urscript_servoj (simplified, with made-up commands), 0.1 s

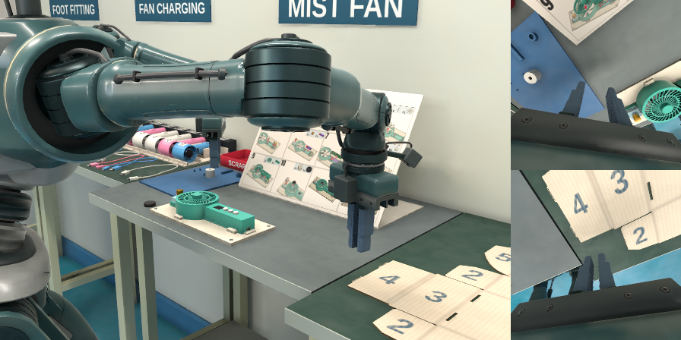R joints 106 64 -118 104 -86 76 -144, 439 -339 98, 0 0 -100, 3 -100 0, 10. L joints 100 52 -112 99 -86 75 14, 473 270 88, 0 0 -100, -52 -85 0, 36. Torso joints 371. Base. Camera -109 -980 452, 47 84 -27, 87 -49 0
right: servoj([1.8536, 1.1252, -2.0545, 1.8178, -1.5062, 1.3210, -2.5169])
right: rq_move(231)
left: servoj([1.7379, 0.9055, -1.9564, 1.7214, -1.5047, 1.3026, 0.2359])
left: rq_move(171)
set_torso([0.371])
set_base([0.000, 0.000, 0.0000])

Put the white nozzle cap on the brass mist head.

left: servoj([1.7179, 0.9605, -1.9502, 1.6000, -1.4904, 1.3072, 0.2282])
set_base([0.000, 0.000, 0.0002])
